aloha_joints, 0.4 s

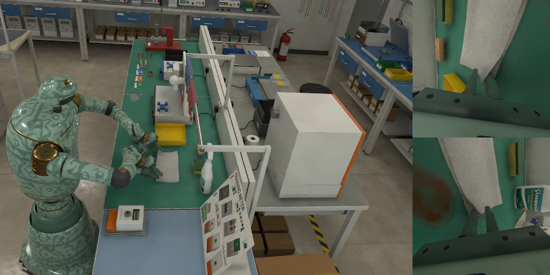R joints 92 14 -106 101 59 -95 42, 570 -14 830, 71 0 -71, 71 -2 71, 18. L joints 57 45 -65 115 45 -87 1, 579 204 824, 70 0 -71, -71 1 -70, 18. Torso joints 246. Base. Camera 538 -1417 2107, 15 80 -58, 99 -12 9
[0.999, 0.793, -1.127, 2.003, 0.782, -1.518, 0.011, 0.16, 1.607, 0.242, -1.854, 1.769, 1.033, -1.658, 0.730, 0.16, 0.246, 0.000, 0.000, 0.000]

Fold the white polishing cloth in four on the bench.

[0.990, 0.820, -1.112, 2.107, 0.825, -1.622, 0.080, 0.16, 1.629, 0.265, -1.841, 1.876, 1.091, -1.759, 0.802, 0.16, 0.246, 0.000, 0.000, 0.000]
